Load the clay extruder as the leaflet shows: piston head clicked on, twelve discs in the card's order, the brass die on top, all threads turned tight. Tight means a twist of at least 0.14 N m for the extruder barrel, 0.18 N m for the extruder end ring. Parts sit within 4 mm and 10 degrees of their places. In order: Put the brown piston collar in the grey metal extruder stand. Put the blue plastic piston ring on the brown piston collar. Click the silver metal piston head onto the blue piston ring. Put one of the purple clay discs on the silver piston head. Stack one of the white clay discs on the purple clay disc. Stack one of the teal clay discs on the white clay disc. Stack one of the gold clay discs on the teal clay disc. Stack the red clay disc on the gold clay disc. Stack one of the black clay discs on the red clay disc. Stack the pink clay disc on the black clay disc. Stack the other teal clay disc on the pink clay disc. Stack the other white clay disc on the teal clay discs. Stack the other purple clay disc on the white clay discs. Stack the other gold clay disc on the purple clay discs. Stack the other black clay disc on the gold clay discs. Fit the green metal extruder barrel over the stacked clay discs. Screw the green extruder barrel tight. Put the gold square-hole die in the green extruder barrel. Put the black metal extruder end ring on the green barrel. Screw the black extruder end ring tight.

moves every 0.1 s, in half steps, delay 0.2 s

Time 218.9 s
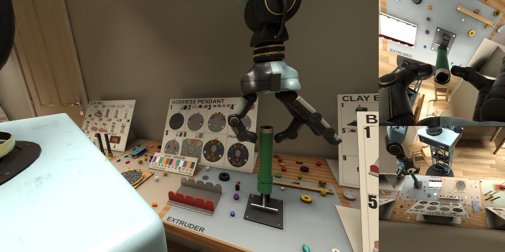C516 R541540347500600500600500502036t500469657i530624657m500529660r470624658e468382337

R500500500500396500500
R499500498500398500500e533482462
R502498499500398500500
R500500500500398500500
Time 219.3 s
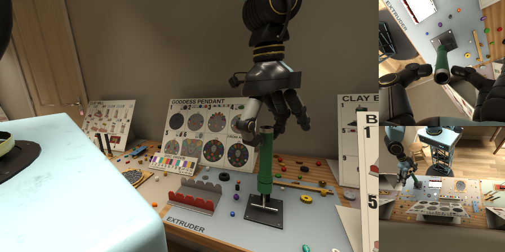C516 R541540347500600500571500570036t500469657i530624657m500529660r470625657e475378328

R502500499500398500500e530488464
R500500497500396500500
R500498500500396500500
R500498500500398500500e527492470
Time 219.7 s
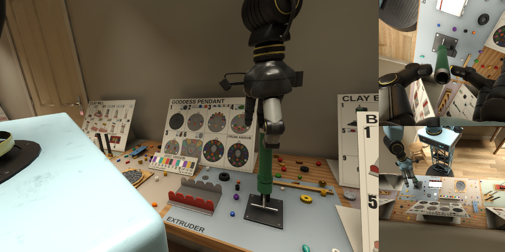C516 R541540347500600500513500599036t500469657i530625657m500528660r470625657e480376322

R500500500500398500500
R500500500500396500500
R502500499500396500500e525496474
R502500499500398500500
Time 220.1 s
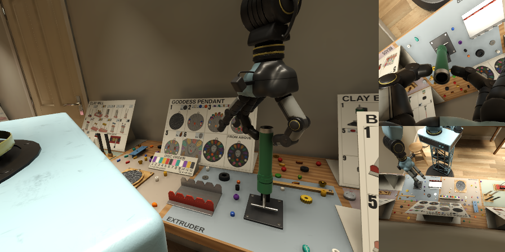C516 R541540347500600500441500581036t500469657i530625657m500528660r470625657e486374316

R500500500500398500500
R500500500500398500500
R500498500500398500500
R500498500500402500500e521500478
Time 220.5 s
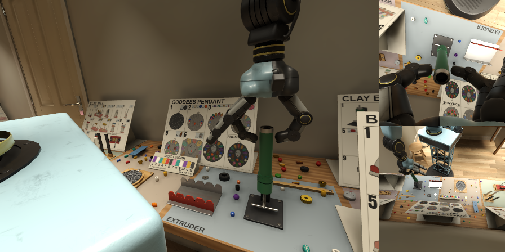C516 R541540347500600500402500518036t500469657i530625657m500528660r470625657e491373310

R500500500500434500500
R500500500500474500500
hold
hold
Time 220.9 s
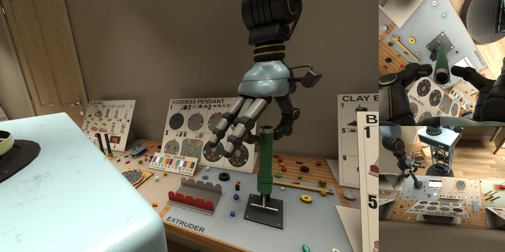C516 R541540347500600500408500462036t500469657i530625657m500528660r470625657e495373305

R500502500t500502501m500499500
Rt500505501m500495500
R500502500e508502494
Rt500504500m500495500e506502492
